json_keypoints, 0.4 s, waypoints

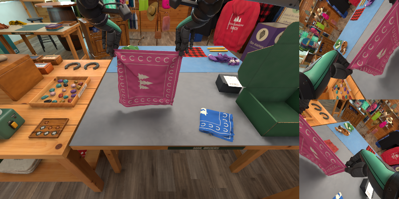R 634 -123 318, 0 -1 -100, 96 26 0, 0, tips 17 42 125, 23 52 126, 4 46 125, -13 47 122, -28 49 109. L 634 144 313, 6 16 -98, -95 31 -1, 0, tips 12 -40 124, 17 -49 125, 3 -46 125, -12 -47 122, -28 -49 109. Base. Head 0 35. Camera 138 0 511, 74 0 -67, 0 -100 0
{"right": {"points": [633.9, -122.0, 438.4, 624.4, -125.2, 318.4, 643.7, -120.0, 318.4], "thumb": [16.8, 42.3, 124.8], "index": [23.4, 52.3, 126.2], "middle": [4.2, 46.0, 124.8], "ring": [-12.8, 47.1, 121.8], "little": [-27.9, 49.0, 109.4]}, "left": {"points": [626.4, 124.3, 431.1, 624.1, 147.1, 312.9, 643.2, 141.0, 313.0], "thumb": [11.7, -40.2, 124.3], "index": [17.4, -48.9, 124.9], "middle": [3.2, -46.4, 125.4], "ring": [-12.3, -46.9, 121.8], "little": [-28.0, -48.5, 109.1]}, "base": [0.0, 0.0, 0.000], "head": [0.001, 0.619]}

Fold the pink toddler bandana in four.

{"right": {"points": [634.2, -122.3, 438.4, 624.6, -125.6, 318.4, 643.9, -120.3, 318.4], "thumb": [17.8, 64.0, 115.6], "index": [20.0, 38.0, 120.1], "middle": [4.4, 41.4, 122.6], "ring": [-12.8, 47.0, 121.8], "little": [-27.7, 49.5, 109.3]}, "left": {"points": [627.0, 124.3, 430.6, 624.7, 147.1, 312.3, 643.7, 140.9, 312.5], "thumb": [17.3, -61.3, 115.4], "index": [19.1, -35.9, 119.9], "middle": [4.2, -41.5, 122.8], "little": [-27.9, -48.5, 109.1]}}
